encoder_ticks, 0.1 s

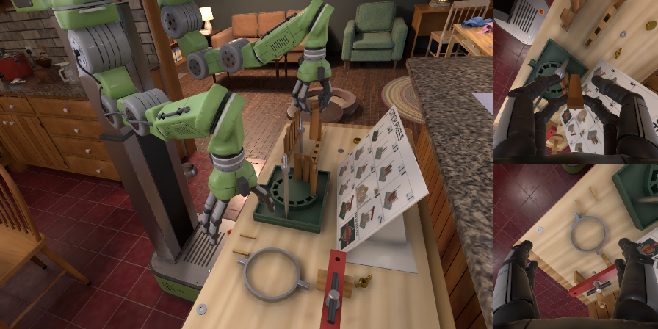R joints 24 0 87 23 124 143 46, 510 -391 231, 0 0 -100, 60 80 0, 126, tips 18 -74 147, 18 74 147, -18 74 147, -18 -74 147. L joints -16 26 65 27 75 -165 -53, 590 55 298, 0 1 -100, 80 60 0, 47, tips 18 31 147, 18 -31 146, -18 -18 148, -18 17 148. Torso joints 745. Base. Camera 716 -755 668, -35 74 -58, 93 35 -11
2325,2047,3041,2314,3455,3677,2572,126,18,-74,147,18,74,147,-18,74,147,-18,-74,147,1869,2342,2792,2354,2896,176,1444,47,18,31,147,18,-31,146,-18,-18,148,-18,17,148,745,0,0,2048

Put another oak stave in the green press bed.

2325,2047,3042,2313,3455,3678,2571,126,18,-74,147,18,74,147,-18,74,147,-18,-74,147,1787,2403,2691,2393,2879,196,1355,46,18,32,147,18,-31,146,-18,-3,142,-18,2,143,745,0,0,2048
